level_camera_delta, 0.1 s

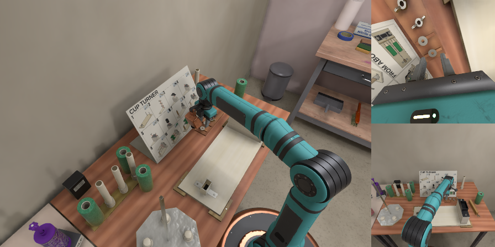R 107 882 773, 0 100 0, 64 0 -76, 36. Base. Camera 948, 1 76 65, 100 -2 0

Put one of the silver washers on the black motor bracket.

R497524500500500500499
